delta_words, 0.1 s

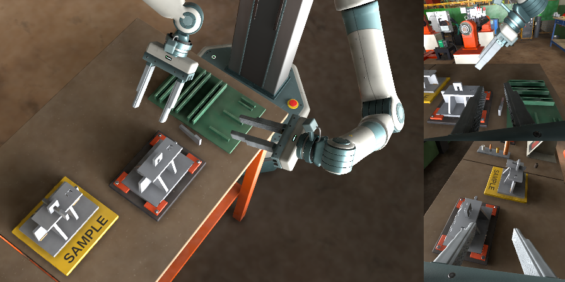R -62 1307 796, -35 72 -60, -86 0 51, 72. L 168 1267 731, -83 33 45, 45 -8 89, 38. Camera 1477, 7 88 48, 100 -8 0

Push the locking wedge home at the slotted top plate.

R left 40 up 4 away 52 tipnear 1 ccw 4 tipleft 1 L left 36 down 59 away 22 tipnear 5 cw 8 tipright 5
